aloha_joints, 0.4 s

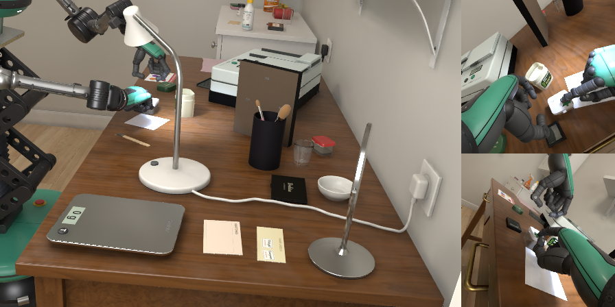R joints 21 52 -33 92 123 -40 -84, 495 -170 10, 24 46 -85, 39 76 52, 0, tips 33 78 95, 29 112 120, 5 40 64, -10 37 59, -22 38 55. L joints 46 8 -53 98 11 -87 50, 508 -67 85, -2 -7 -100, -99 13 1, 19, tips 17 -23 106, 17 -71 107, 7 -43 74, -10 -40 66, -21 -39 60. Torso joints 227. Base. Camera 703 -1548 529, 4 91 -41, 100 0 9
[0.802, 0.140, -0.930, 1.718, 0.187, -1.515, 0.877, 0.20, 0.017, -0.023, 0.106, 0.017, -0.071, 0.107, 0.007, -0.043, 0.074, -0.010, -0.040, 0.066, -0.021, -0.039, 0.060, 0.366, 0.907, -0.577, 1.600, 2.146, -0.699, -1.467, 0.00, 0.033, 0.078, 0.095, 0.029, 0.112, 0.120, 0.005, 0.040, 0.064, -0.010, 0.037, 0.059, -0.022, 0.038, 0.055, 0.227, 0.000, 0.000, 0.000]

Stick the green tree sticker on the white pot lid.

[0.803, 0.139, -0.930, 1.717, 0.188, -1.515, 0.877, 0.20, 0.017, -0.023, 0.106, 0.017, -0.071, 0.107, 0.007, -0.043, 0.074, -0.010, -0.040, 0.065, -0.021, -0.039, 0.059, 0.375, 0.909, -0.591, 1.598, 2.127, -0.693, -1.454, 0.00, 0.033, 0.078, 0.095, 0.028, 0.099, 0.125, 0.005, 0.040, 0.064, -0.010, 0.037, 0.059, -0.022, 0.038, 0.055, 0.227, 0.000, 0.000, 0.000]
